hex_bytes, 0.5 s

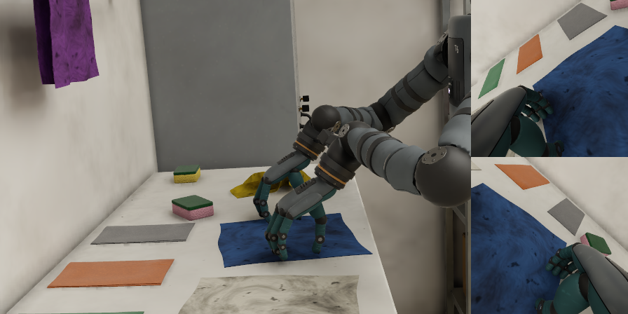R 70 386 1284, -1 100 -5, -100 -1 -5, 46, tips 14 16 124, 21 77 125, 4 77 125, -12 78 122, -27 80 109. L 83 386 1073, -1 100 5, 100 1 5, 46, tips 15 -17 124, 21 -77 125, 4 -77 125, -12 -78 122, -27 -80 109. Camera 401, -2 19 98, 100 8 0

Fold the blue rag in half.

80180080080080080085781680F8048008008008018158158008008008008008007FF80482F80080080083680D80980A8008008008017F7814800800800800800800
